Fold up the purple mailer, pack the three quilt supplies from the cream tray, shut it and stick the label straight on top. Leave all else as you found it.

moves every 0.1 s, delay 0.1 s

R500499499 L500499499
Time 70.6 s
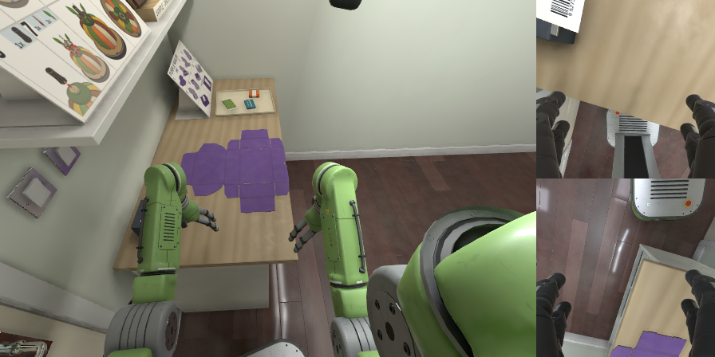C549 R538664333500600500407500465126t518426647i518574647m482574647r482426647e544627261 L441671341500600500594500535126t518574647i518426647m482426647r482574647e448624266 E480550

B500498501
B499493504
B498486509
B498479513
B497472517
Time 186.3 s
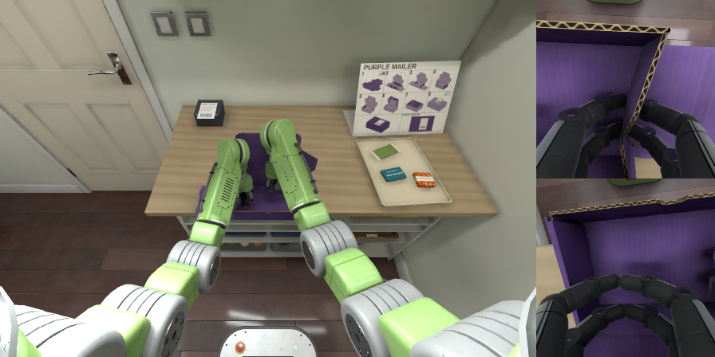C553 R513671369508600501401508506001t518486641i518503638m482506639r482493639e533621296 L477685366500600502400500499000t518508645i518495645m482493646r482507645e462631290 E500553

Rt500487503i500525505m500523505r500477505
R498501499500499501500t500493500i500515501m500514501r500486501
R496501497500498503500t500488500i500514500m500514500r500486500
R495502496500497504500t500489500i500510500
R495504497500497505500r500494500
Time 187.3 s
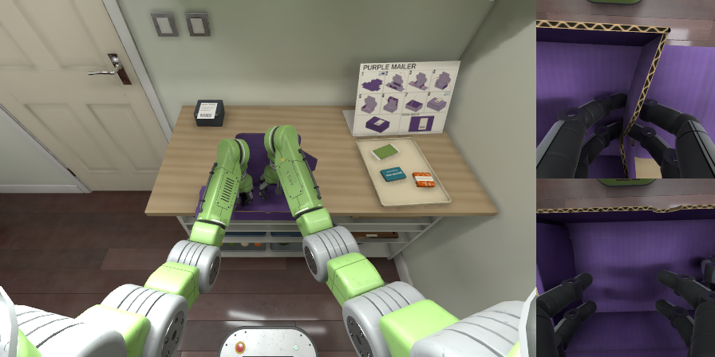C553 R510675367499600501400499500070t518457646i518543646m482543646r482457647e535623294 L477685366500600502400500499000t518508645i518495645m482493646r482507645e462631290 E500553

R500514500
R500513500
R500510500
R500508500
R500510499
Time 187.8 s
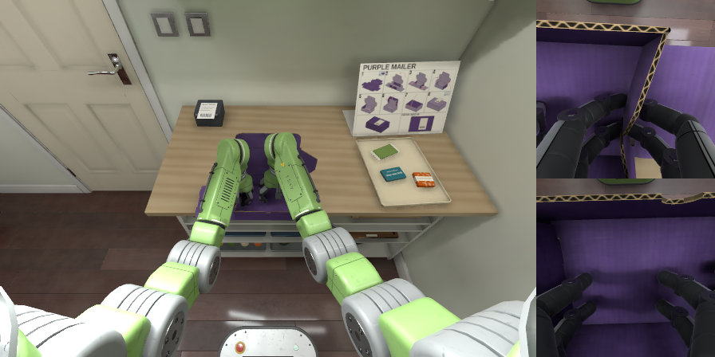C553 R509682368499600501400499500070t518457646i518543646m482543646r482457647e535625294 L477685366500600502400500499000t518508645i518495645m482493646r482507645e462631290 E500553

R500511499
R500511499
R501509499
R501509498
hold
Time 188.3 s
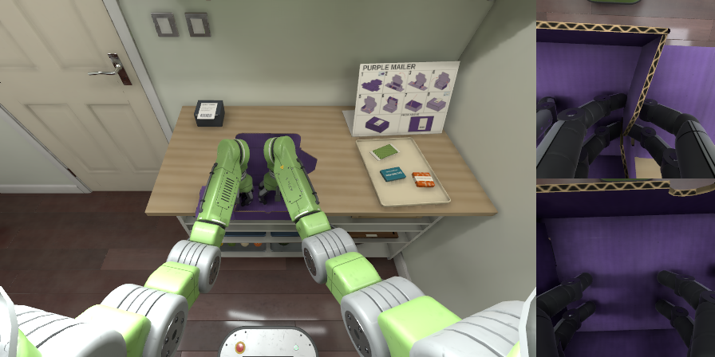C553 R509685369499600502400499500070t518457646i518543646m482543646r482456646e535626295 L477685367500600502400500499000t518508645i518495645m482493646r482507645e462631291 E500553

Ri500501501
Rr500501501 Lt501490496i500517492m500518491
L499504497t500495498i500508496m500509496r500491496
Rt501501501 L498504496499501500500t500501500i500501500m500500501r500500501
L497504496498501500500i500499500m500499500r500501500
Ri500502501r500501502 L496504496498501500500t500502500i500499500m500498500r500501500
L496504496498501501500t500502499i500498499m500498499r500502499
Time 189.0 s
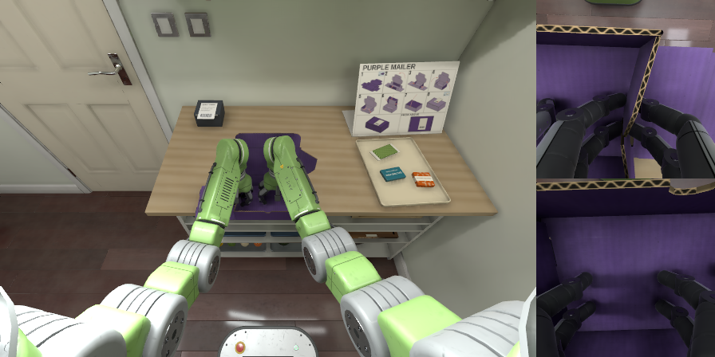C553 R509685369499600501400499500070t519457647i518543646m482543646r482457646e534625295 L477685367500600501400500500001t517510646i518493646m482491646r482508646e462631291 E500553

L496503497t500503500i500497500m500497500r500503500
L496501498t501510500i500487500m500488500r500512500
L496500499t501509501i500489501m500487501r500514501
L496487499m500488501r500511501
Rt500501500 L497466500t500504501i500495501m500489501r500509501
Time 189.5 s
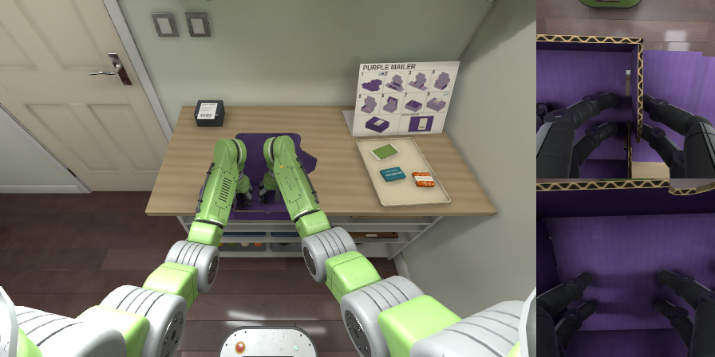C553 R509685369499600502400499500070t519457647i518543647m482543646r482457647e534625295 L475685365500600500400500500021t518520646i518482646m482481646r482519646e461631291 E500553

L497457500501503500500t500508500i500492500r500507500
L496462499501507499500t500512500i500487500m500491500r500509500
Rt499501500 L495474498502514499500t500516500i500484500m500489500r500513500
L494488497504522499500t500517500i500482500m500485500r500516500
Rt499501499i500503501r500501501 L493496495505527498500t500514500i500484500m500486500r500515500
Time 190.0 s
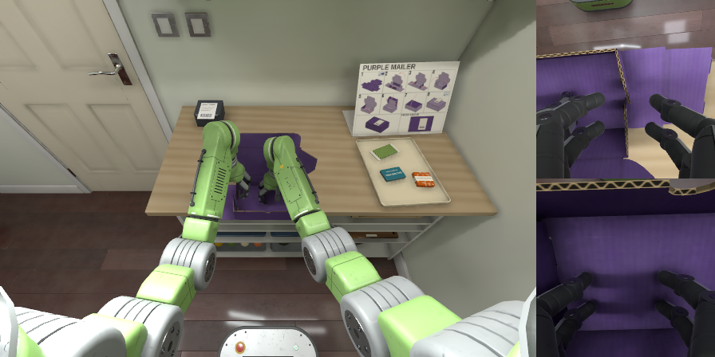C553 R509685369499600502400499500070t518457647i518543647m482543646r482457647e534625295 L472667365501600504401501516053t518536646i518467646m482466647r482534647e460628291 E500553

L493498495505528498500t500507500m500490500
L493499495505527498500
Rt501499500 L493499495505527498500
L494498495506528498500
L493499495506527498500
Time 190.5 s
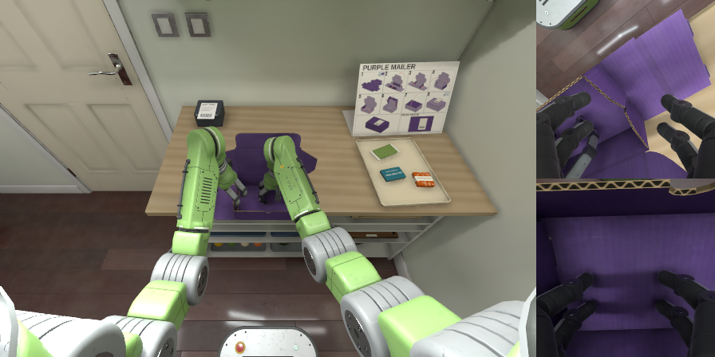C553 R509685369499600502400499500069t518457646i518543647m482543646r482457647e535625295 L469666362509599511423500564076t518546646i518454646m482454647r482546647e457631284 E500553

L493499497505527498500
L492501499504528498500
L492503503504528498500
L491505508503527498500
Ri500504500 L491507510502527498500
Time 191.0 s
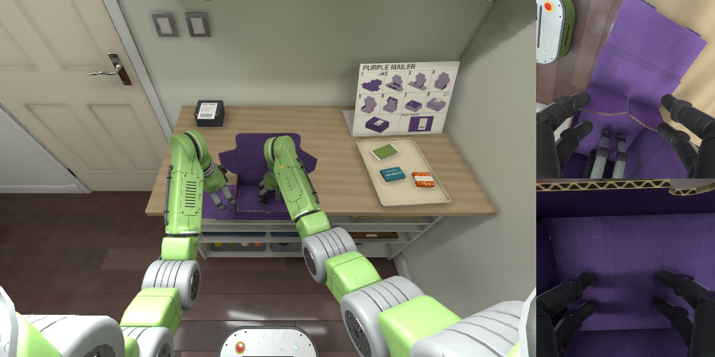C553 R509685369499600502400499500069t519457646i518543647m482543646r482457647e535625295 L465666362520597512465495594076t518546646i518454646m482454647r482546647e453631282 E500553

L492508510502526498500
L494518508502520499500
L497533504502511500500
Ri500504501 L508532501501504500500
L524517500
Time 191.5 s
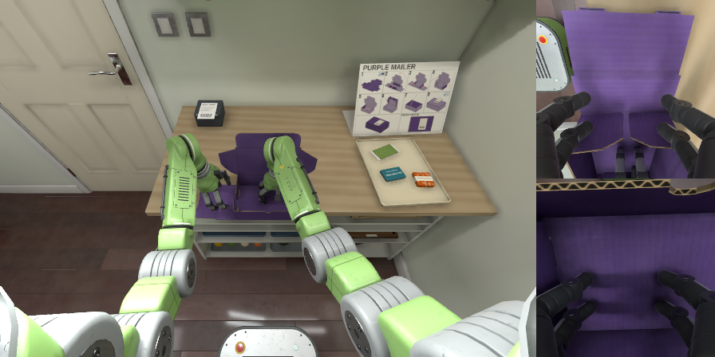C553 R509685369499600502400499500070t519457646i518543646m482543646r482457646e535625295 L462677365526596506500493600076t518546646i518454646m482454647r482546647e450630286 E500553

L533505500501500502500
Rr500502501 L533501499500499505500
L527500499500499505500t500502500i500498500m500497500r500503500
Ri500505501 L519501500500499504500
L514501500m500496500
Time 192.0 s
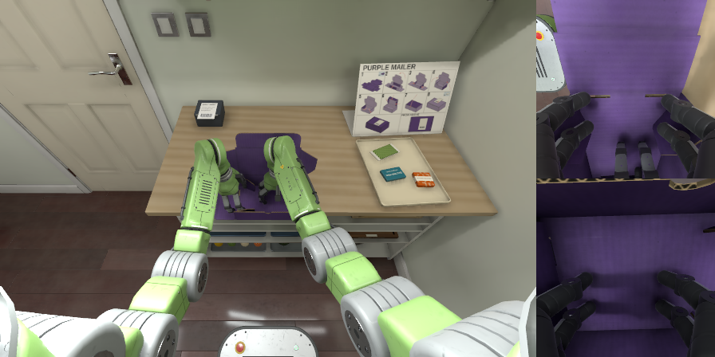C553 R509685369499600502400499500069t519457646i518543646m482543646r482457646e535625295 L476680366520598507501493600077t518547646i518453646m482454647r482547647e456631286 E500553

L513501500500500502500i500500501
L509501500t500505500i500495500m500492499r500507500
Lt500509500i500492500m500486499r500512499
L500500499m500485498r500513499
L499500499t500502501i500501500m500491499r500505500
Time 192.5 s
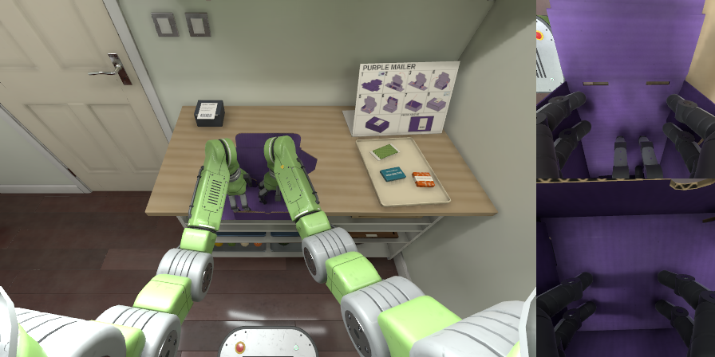C553 R509685369499600502400499500070t519457646i518543647m482543646r482457646e535625295 L481680366518598507501493600091t518554646i518447647m482451647r482554647e459631286 E500553

Ri500505501 L497487499502500500500t500487500i500509500m500504499r500494500
L495468498506500500500t500483500i500512500m500509499r500489500
L489460495509499502500t500488500i500512500m500510500r500489500
L482466492510499504500i500512500m500512500r500489500
L474477487510498506500t500498500i500512500m500512500r500489500
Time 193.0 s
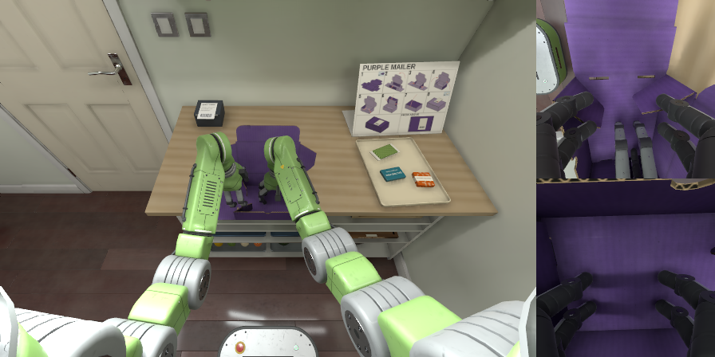C553 R509685369499600502400499500070t519457646i518543647m482543646r482457646e535625295 L477667365516597517500482598066t518540647i518458647m482460647r482545647e458631283 E500553

L465488481511497508500t500497500i500510500m500505500r500488500
L459495477512497510500t500492500i500505500m500505500r500490500
L457497476512497511500t500495500i500503500m500503500r500495500
L459502478513496510500t500495500i500502500r500496500
Rr500501502 L462508480514496510500t500497499i500505499m500505499r500495499
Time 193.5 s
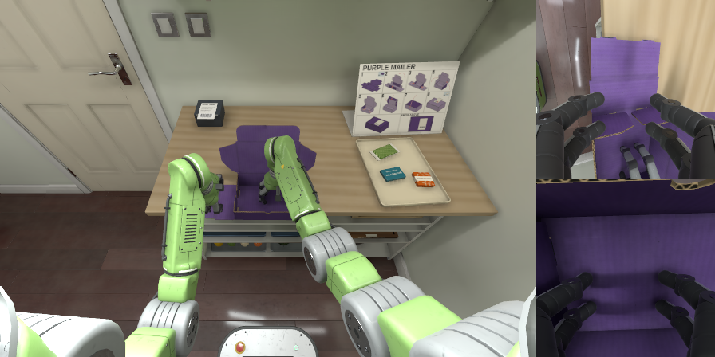C553 R509685369499600502400499500070t519457646i518543647m482543646r482457646e535625295 L457661354499592539500461592048t518534647i518469647m482469647r482532647e454637263 E500553

L466520482515496509500t500490497i500515496m500515496r500485496
L470532485517495508500t500497499i500504499m500504499r500496499
L476539489517495507500t500500501i500496501m500496501r500504501
L481542492516496506500
Ri500505500 L488538495512497504500
